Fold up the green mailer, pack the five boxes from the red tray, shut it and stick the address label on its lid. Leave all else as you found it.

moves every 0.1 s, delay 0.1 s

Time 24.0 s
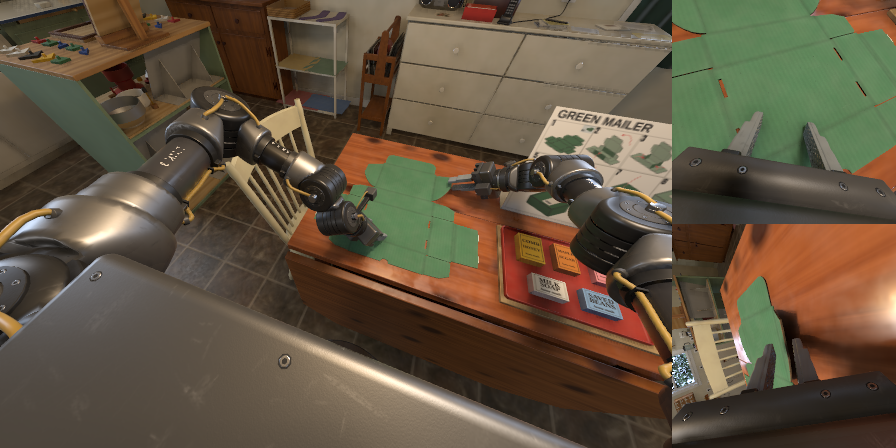C555 R596636388440561551560577478024e608573295 L531640345554575538557500418056e444561353 E520555

R489505506
R493504504
R497503503
hold
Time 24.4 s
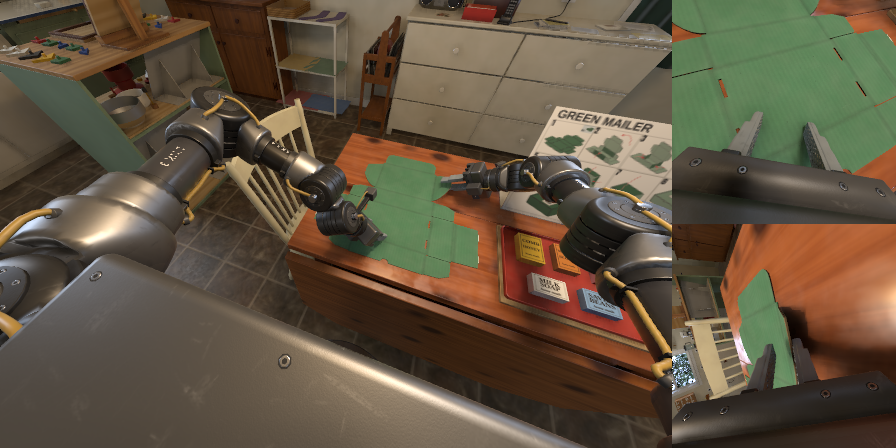C555 R592637389440561552560577478024e607573295 L531640345554575538557500418056e444561353 E520555

hold
R501502502499500500482
hold
R501502502500500499500
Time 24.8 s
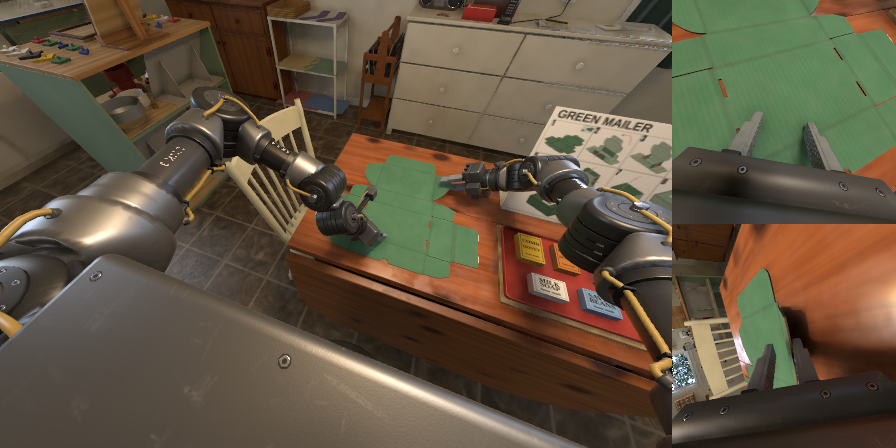C555 R592637389440562551560577478017e606573296 L531640345554575538557500418056e444561353 E520555

R501500502502500499500
R499493500508500497500
R499484499514500495500
R499475496520499495500
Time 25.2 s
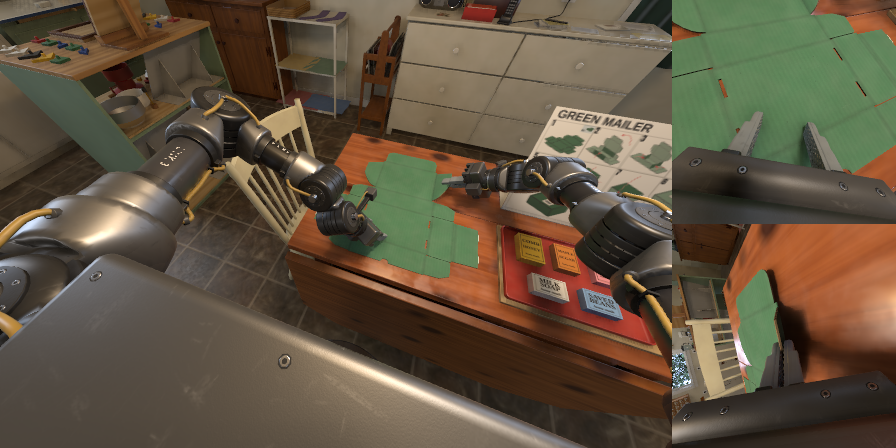C555 R592634388444559558564576486003e618574288 L531640345554575538557500418056e444561353 E520555

R498471492525497497500
R496467486529494497500
R495464481532490497500
R493464475535486496500
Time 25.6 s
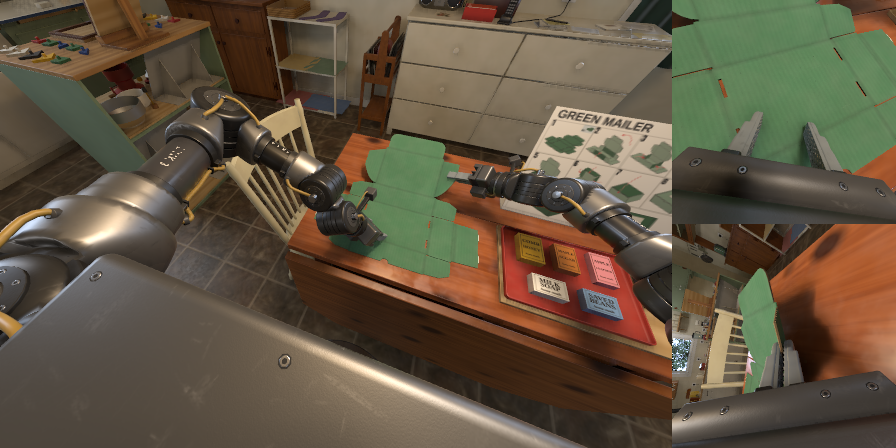C555 R590620382442536573568570521003e633581270 L531640345554575538557500418056e444561353 E520555

R492468470536483495500e518512467
R490474465536480493500e513508476
R489480463535478491500e509502484
R487487461535475488500
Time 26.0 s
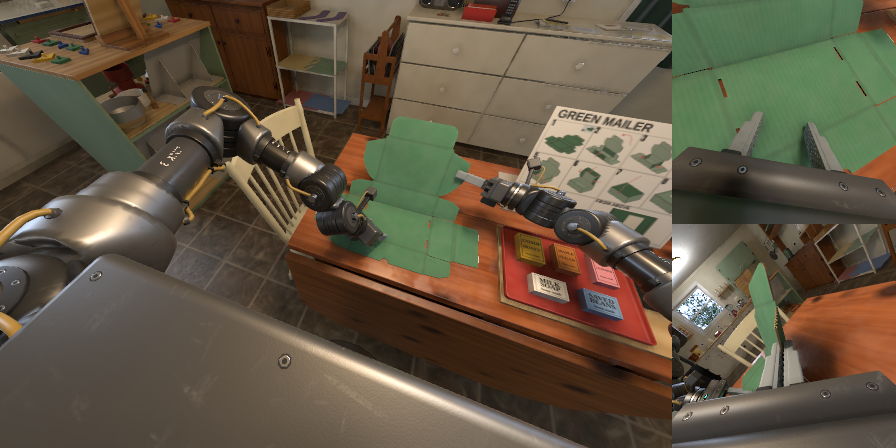C555 R586608368425507566563539568003e640584258 L531640345554575538557501418056e444561353 E520555

R486493460534474485500
R486499460533473482500
R485505462532474479500
R485510465530477477500
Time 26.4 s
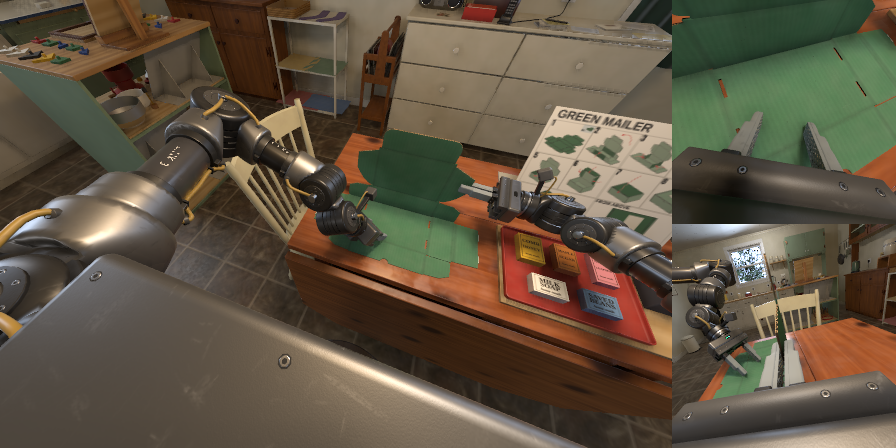C555 R580606351407504536535484592004e642578259 L531640345554575538557500418056e444561353 E520555

R486514468528480477500
R488518472525484478500
R490520477522488481500
R492520482518492485500e503476501
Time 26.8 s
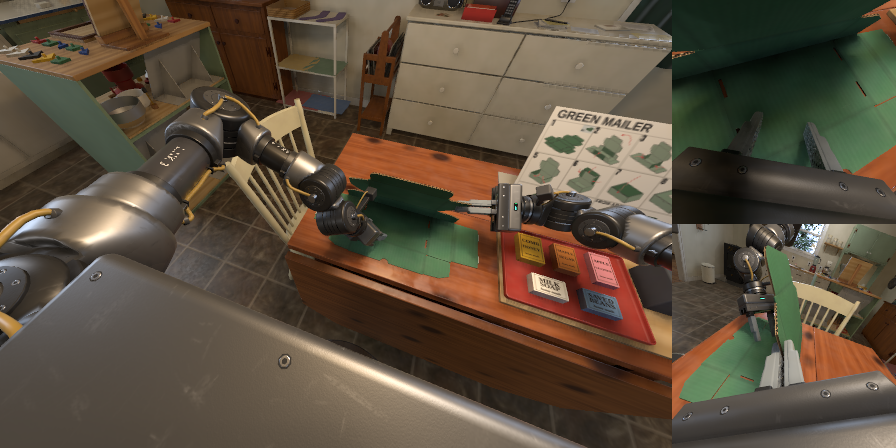C554 R575611338405522520504443582003e645564261 L531640345555575538557500418056e444561353 E520555

R494519488514495489500
R497514494508498493500
R500511499
R503502507494502502500
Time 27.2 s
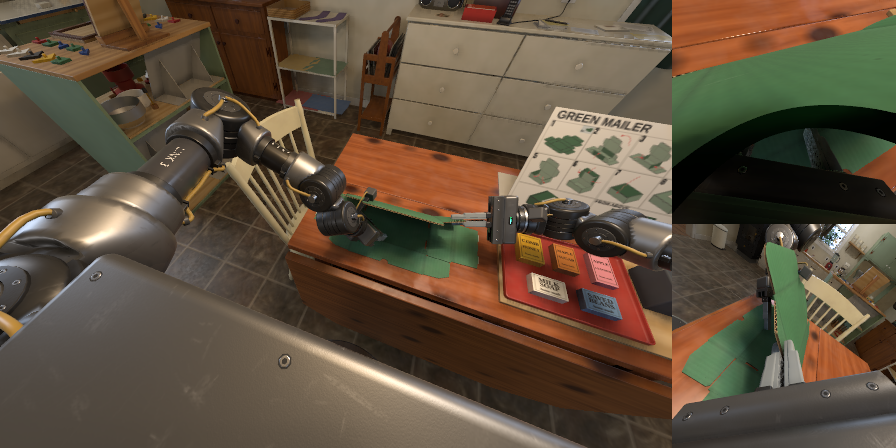C554 R573615334406529520494431572003e646560260 L531641345555575538557500418056e444562353 E520555

R506494516486504508500
R510488526477507515500
R514484535469510521500
R516486541464514524500
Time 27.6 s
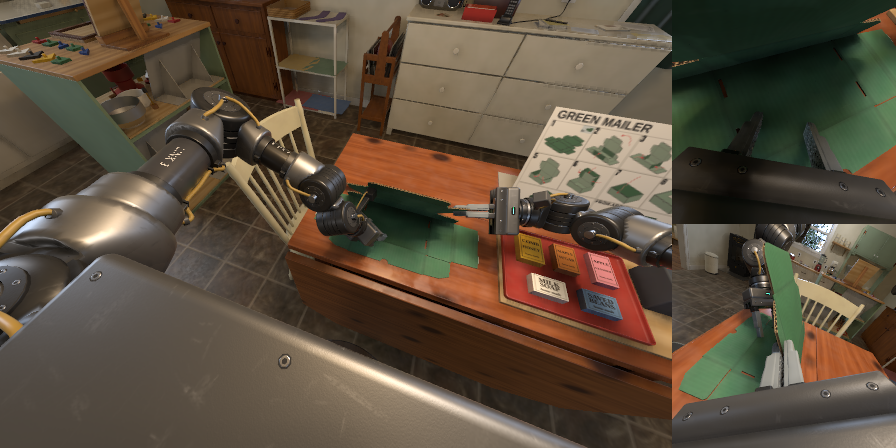C555 R577610342404516522513455589003e643569262 L531641345555575538557500418056e444562353 E520555

R517489545461517524500
R518497546461517522500
R518505547462515519500
R516511543464512515500
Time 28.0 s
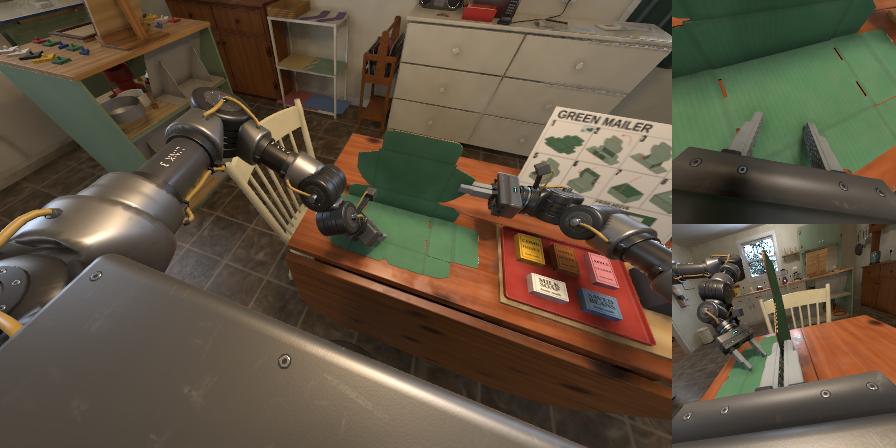C555 R584607360408503539539514591003e636580266 L531641345555575538557500418056e444562353 E520555

R514516537467510512500
R509514526476507508500
R504509513488503503500
hold
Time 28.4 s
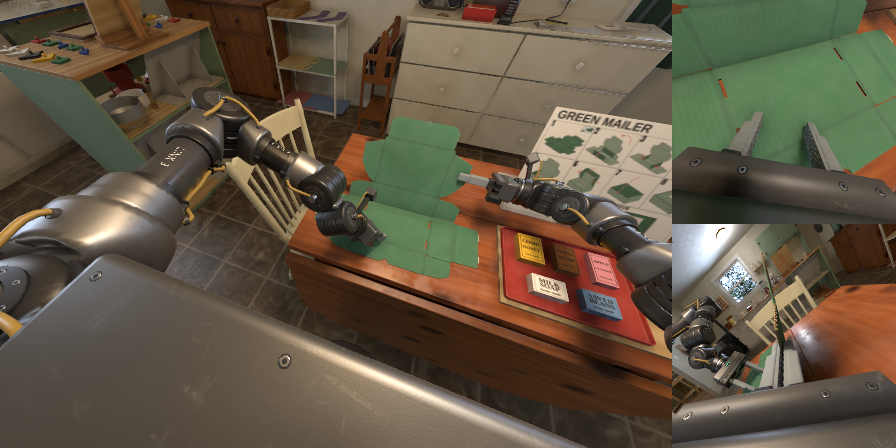C555 R587610370411506546543546577003e631581273 L531641345555575538557500418056e444562353 E520555

R500504503
R500505502499500500521
R501505503
R502505504498500501500
R506504503496503500500
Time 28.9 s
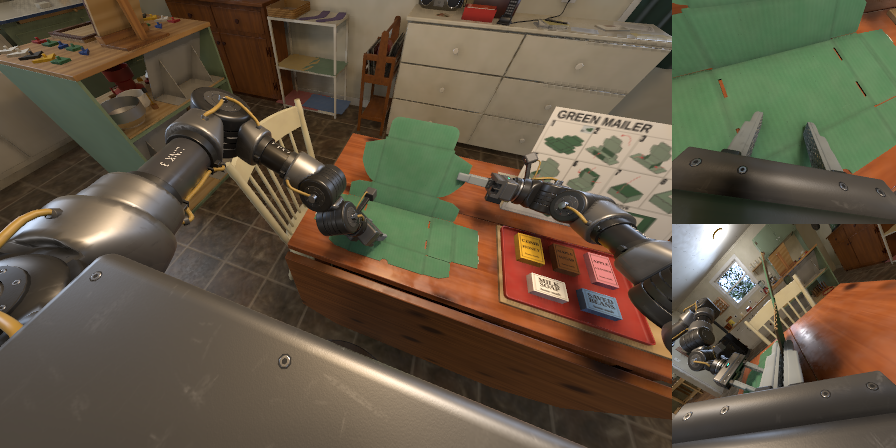C555 R587611371411507546543547577015e630582274 L531641345555575538557500418056e444562353 E520555

R512504501494506498500
R522505497490512498500
R530507494486517498500e528495465
R528511495480518500500
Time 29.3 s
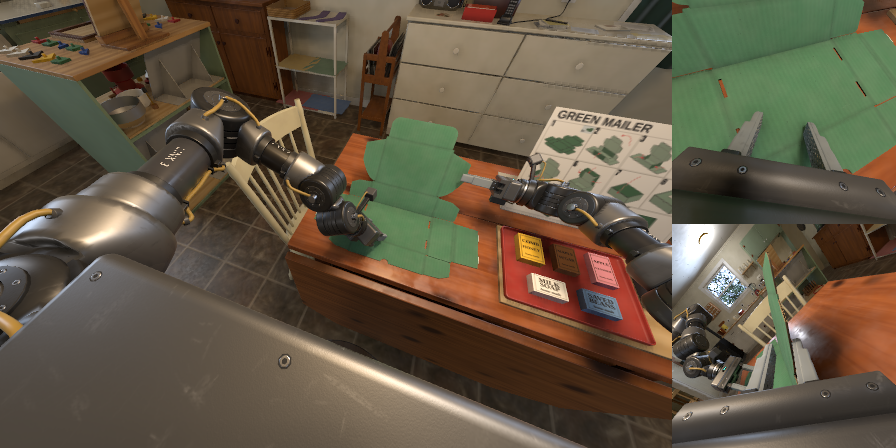C555 R594612369418514555553554565024e638580264 L531641345555575538557500418056e444562353 E520555

R518516499474515503500
R509519502471512506500
R506520503470511506500
R504522502470509505500
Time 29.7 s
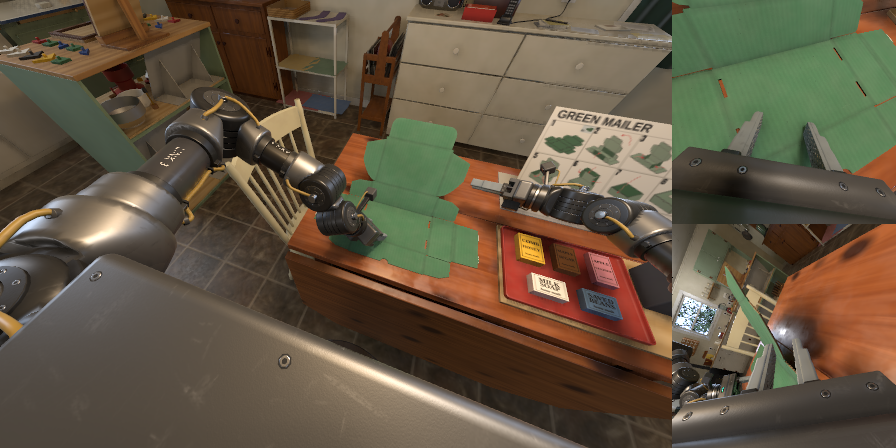C555 R601618368430533563560575529024e640577262 L531641345555575538557500418056e444561353 E520555

R501525500470507503500
R496532496469502498500
R491538492469496493500
R493529494478495493500
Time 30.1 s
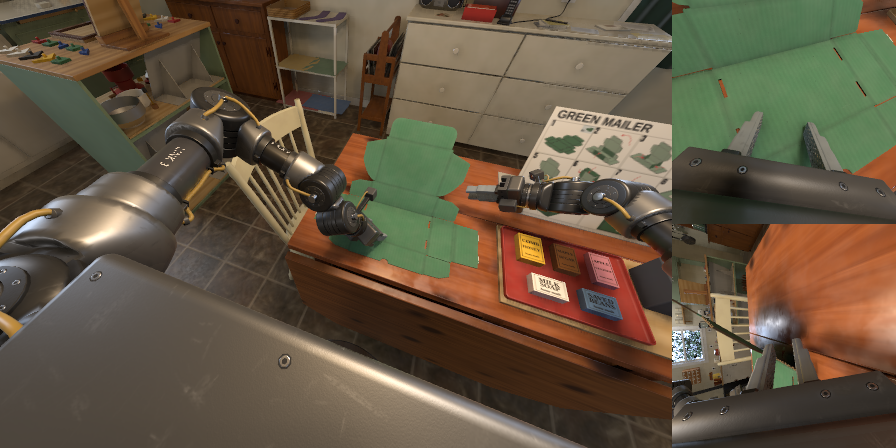C554 R600629367433557548560579490024e633571275 L531641345555575538557500418056e444561353 E520555

R498513498
hold
hold
R484515501499500499476
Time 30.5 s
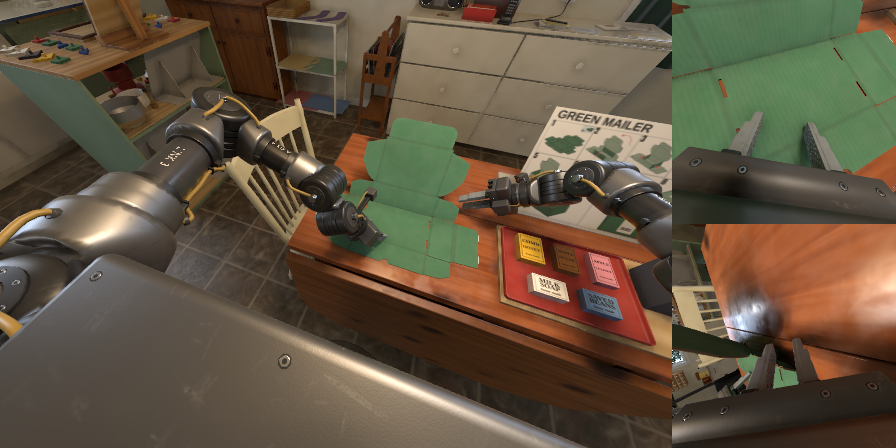C554 R598634365435566538564574482024e630569279 L531641345554575538557500418056e444561353 E520555

R469525499
R474519495e503513493
R489502492
R490496483
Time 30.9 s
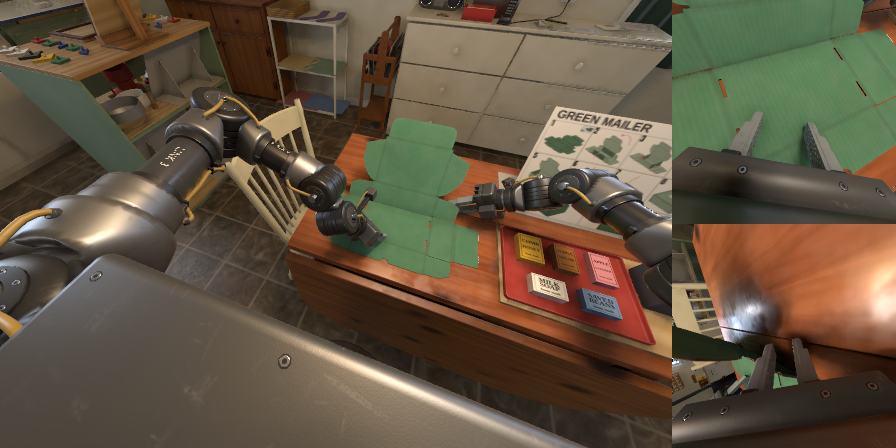C554 R591639363436567538565573481023e631573276 L531641345554575538557501418056e444561353 E520555

R489489476
R482487474
R474487477
R465492487
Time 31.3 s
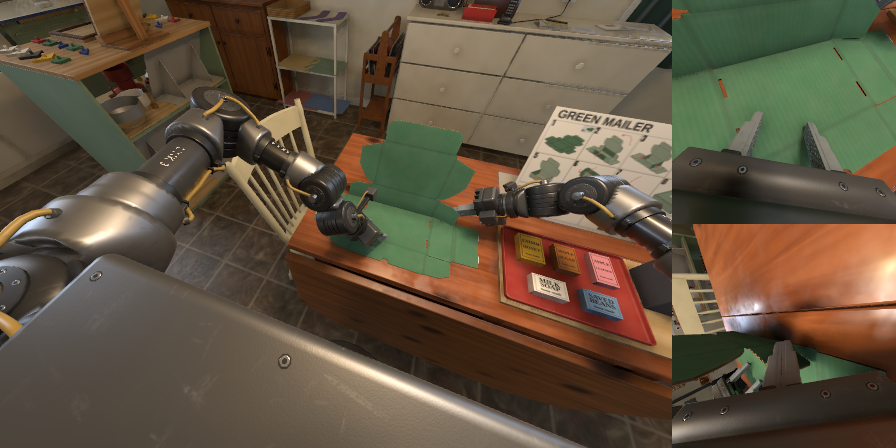C554 R584634353436567537565573481000e639573266 L531640345555575538557500418056e444561353 E520555

R462498496
R463505508e488505514
R470509519
R478513527
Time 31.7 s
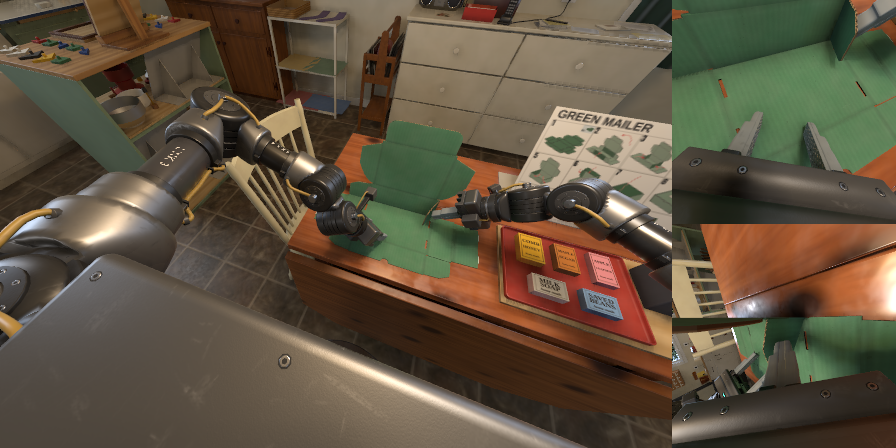C554 R569633353436567537565573481000e635575271 L531640345555575538557500418056e444561353 E520555

R487516528
R494512519
hold
hold
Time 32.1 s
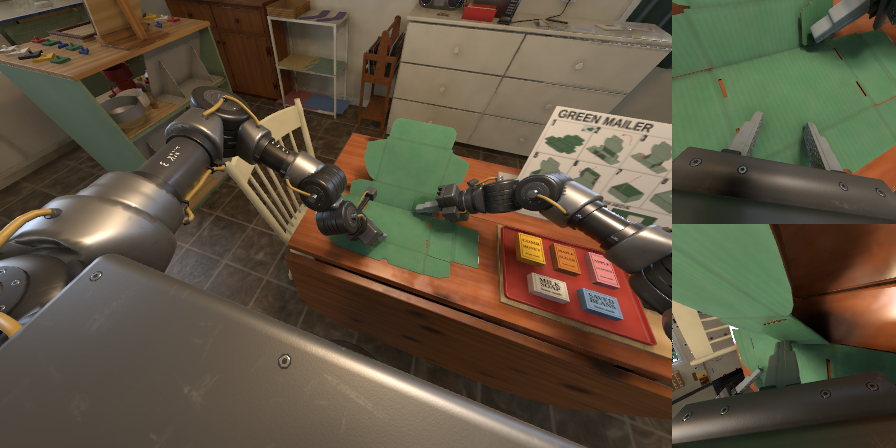C555 R564637361435567537565574481000e628577278 L531640345555575538557500418056e444561353 E520555

R501502502
R501500499500499499500 L500513500498502503500
R498487483503494492500 L501499501497504505500
R496473466506488484500 L503485504497509507500
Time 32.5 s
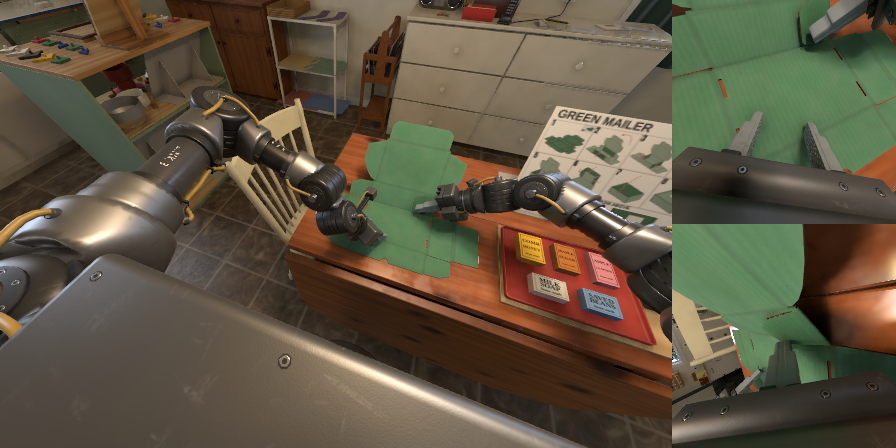C555 R563636360436568537567573483000e630575276 L531640344554575537556500417056e445559353 E520555

R498465457507482478500 L507480510498516510500e505466502
R501466455507476475500e509450502 L509485514497523514500e509466499
R498479459506472474500 L509493516497528516500e515474499
R492491463504470475500 L510498519496530515500e518480498
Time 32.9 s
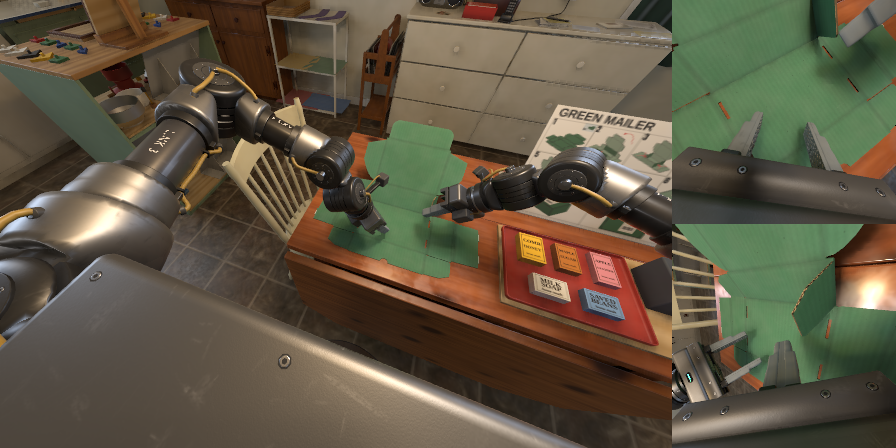C555 R563622343451582529587548511000e634557275 L534634349548585521533504406056e448547353 E520555

R485502466502468477500 L509503517497531513500e522486497
R482506467502467478500 L508505515498531510500e525491496
R479509467501467479500 L507507512498532507500e527496495
R476511468500466480500 L506508512498531505500
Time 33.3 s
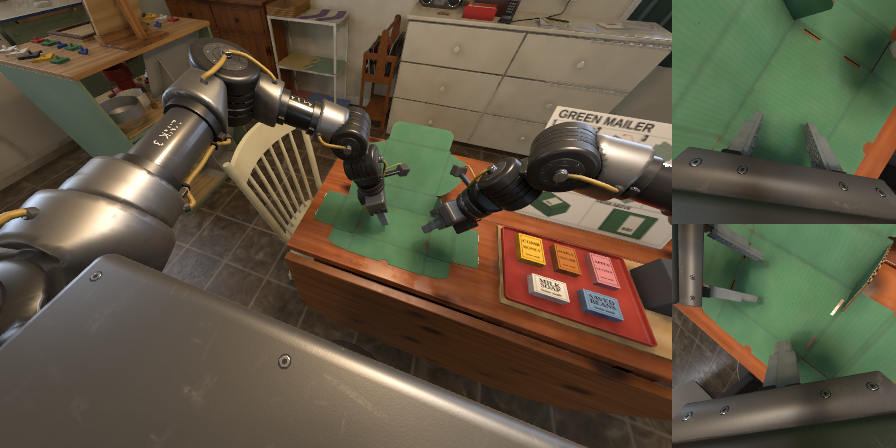C555 R556623328470594515583518553000e624547285 L537635355537593498487503401056e458543351 E520555

R470518471497466482500e448480536 L503511507498520502500
R465526473495466484500e439485537 L501514502
R466534476495470486500e436493533 L499514500500501500500
R472536480495477489500e445507525 L499511500
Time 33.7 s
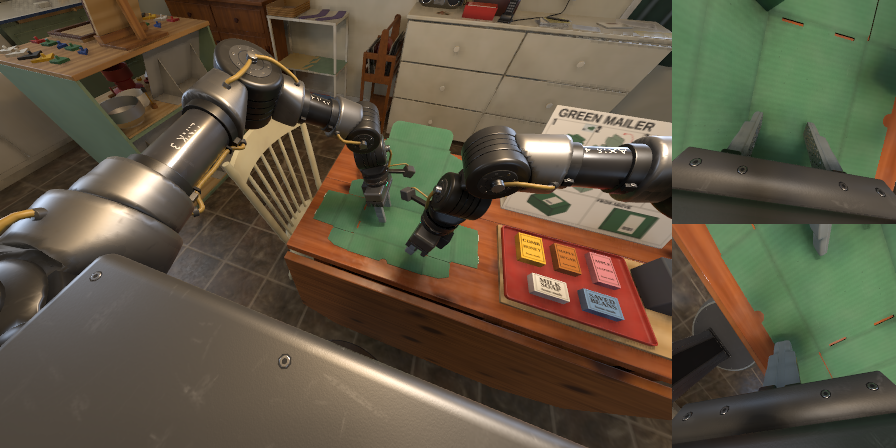C555 R543632316491600501550504586000e600542300 L539640358532594487464500407056e463545350 E520555

R485524488497487494500e467507514 L500508500
Re489505504 L500509499
L500510499
hold
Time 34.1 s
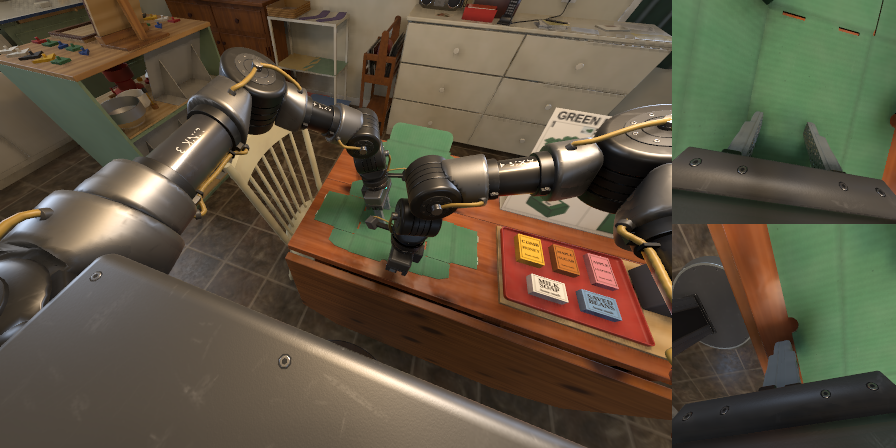C555 R538640312499600497536503593000e592544304 L539641359532594488464500407055e463546351 E520555

hold
R500501501
hold
hold
R500500501
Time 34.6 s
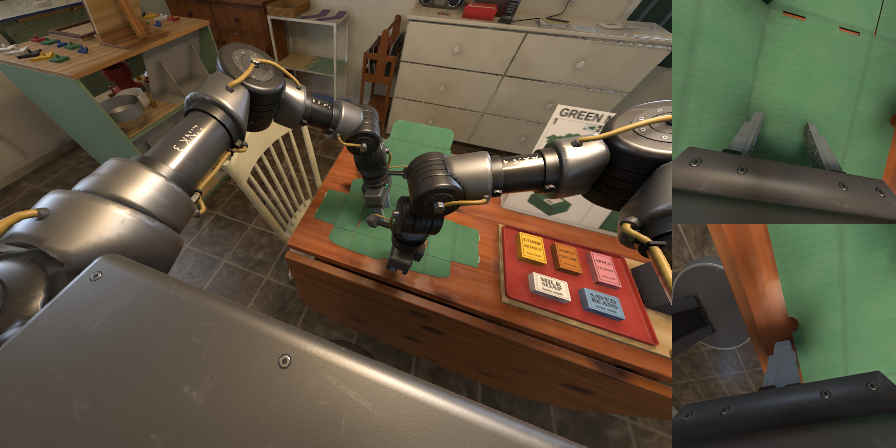C555 R538639312499600497536503593000e592544304 L539640358532594488464500407055e463545351 E520555

hold
hold
R501500501
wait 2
R501504501500499500500 L501512499
R502508501 L501514499
R502509502
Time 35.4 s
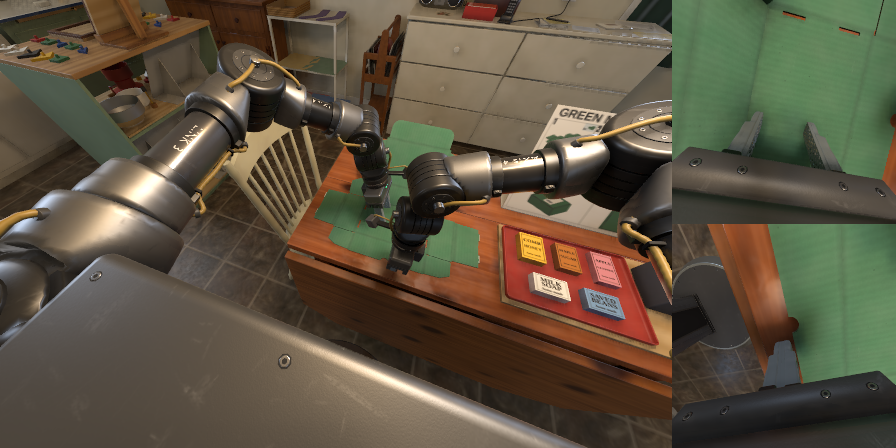C555 R538640312499600497535503593000e593545304 L539640359532594488464500407055e464545351 E520555

R503507505
R503504507
R503502507
R504502508
